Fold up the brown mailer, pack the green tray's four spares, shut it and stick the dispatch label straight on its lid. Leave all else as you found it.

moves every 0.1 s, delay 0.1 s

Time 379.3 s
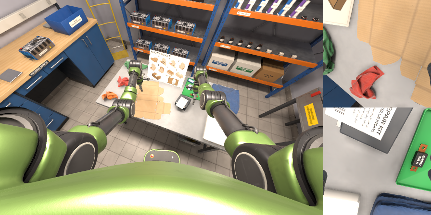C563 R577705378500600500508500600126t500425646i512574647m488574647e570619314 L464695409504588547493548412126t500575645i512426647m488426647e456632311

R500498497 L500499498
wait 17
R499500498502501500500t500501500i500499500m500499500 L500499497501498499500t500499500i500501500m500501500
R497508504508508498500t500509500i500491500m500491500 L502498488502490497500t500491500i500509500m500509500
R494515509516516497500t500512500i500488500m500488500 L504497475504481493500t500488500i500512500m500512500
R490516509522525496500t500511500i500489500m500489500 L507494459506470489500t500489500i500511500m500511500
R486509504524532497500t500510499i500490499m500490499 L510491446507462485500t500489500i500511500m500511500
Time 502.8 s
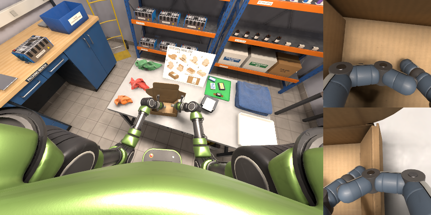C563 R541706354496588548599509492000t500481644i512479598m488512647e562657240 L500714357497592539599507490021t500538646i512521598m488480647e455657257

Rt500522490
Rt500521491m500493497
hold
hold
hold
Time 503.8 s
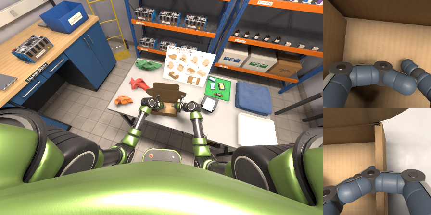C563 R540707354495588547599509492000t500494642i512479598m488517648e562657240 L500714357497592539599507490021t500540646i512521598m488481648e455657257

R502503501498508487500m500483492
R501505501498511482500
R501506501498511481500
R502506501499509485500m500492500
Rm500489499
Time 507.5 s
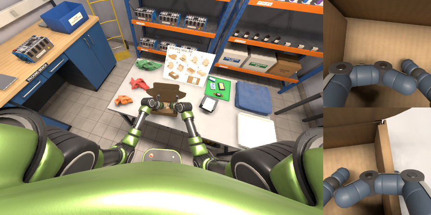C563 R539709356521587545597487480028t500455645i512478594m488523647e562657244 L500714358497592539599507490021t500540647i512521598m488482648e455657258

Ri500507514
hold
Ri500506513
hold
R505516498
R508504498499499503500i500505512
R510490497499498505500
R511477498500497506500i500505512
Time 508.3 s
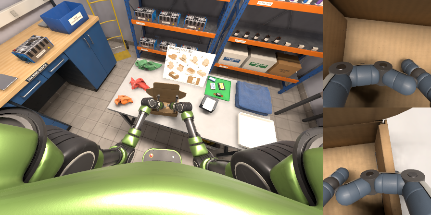C563 R539709356520587545597488480028t500455645i512478596m488523647e562657243 L500714358497592539599507490021t500540647i512521598m488482648e455657258

R508467498500497507500i500505511
R504463499501497506500t500501500i500501502 Lt500492498m500492498
R501465499t500505501i500497494 Lt500487497m500491497
R500476500500499502500t500508500i500496491m500501499 Lt500484496m500491497
Rt500508501 Lt500484496m500490498
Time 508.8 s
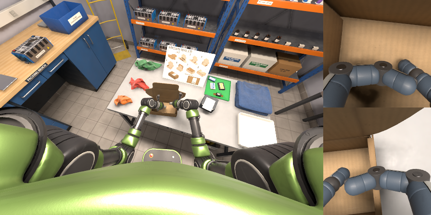C563 R541697354512588546599495484027t500457645i512481603m488523647e561657241 L500715357498592539599507490018t500534644i512521598m488475645e454657257

R499494500500500501500t500506501i500498496 Lt500488499m500493501
R499498500t500504501 Lt500498502m500497503
Rt500503500
Ri500500499 Lt500517504m500506503
Lt500528503m500509503
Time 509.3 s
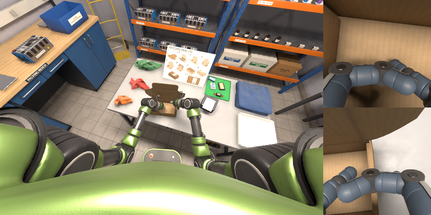C563 R541695354511588546599496484019t500465646i512478598m488524646e562657241 L500715357497592539599507490008t500523643i512521598m488473644e454657257

Lt500531502m500509502
Lt500532500m500509502
R500501500 Lt500530498m500505502
R501501500 Lt500519499m500501502
hold
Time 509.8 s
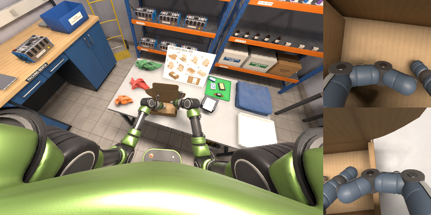C563 R541695354511588546599496484018t500466646i512478597m488524646e562657241 L499715357497592539599507490039t500557645i512521598m488479647e455657257

Lt500502500m500494499
Lt500503500m500493499
Lm500492498
hold
R507490487498499502500 L499497497m500494502
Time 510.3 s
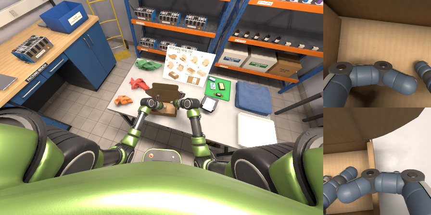C563 R541695354511588546599496484018t500466646i512478597m488524646e562657241 L500715357499592538599506490042t500557645i512521598m488474645e455657256

R519471464495498505500 L498475494499498502500m500496503
R524463454493498506500 L496453490499499502500
R519469462 L494434486501501501500m500505501
L486430481501504498500m500506499
L474433480500504495500
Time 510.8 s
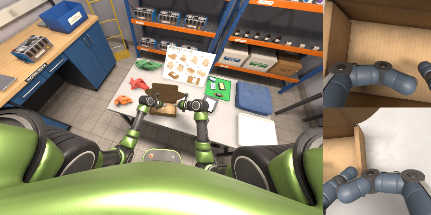C563 R546686342506591541599500486018t500466646i512478597m488524646e562657233 L498702353498592538599506490048t500562645i512521598m488472648e453657253

L470446483499504493500
L477465489
hold
hold
hold
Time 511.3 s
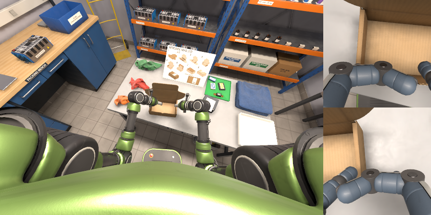C563 R547685341505591540599500486018t500466646i512478597m488524646e562657233 L491685349505593537599500486046t500562645i512521598m488476646e452657249

hold
hold
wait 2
R500499498 L499500499
L499499499
hold
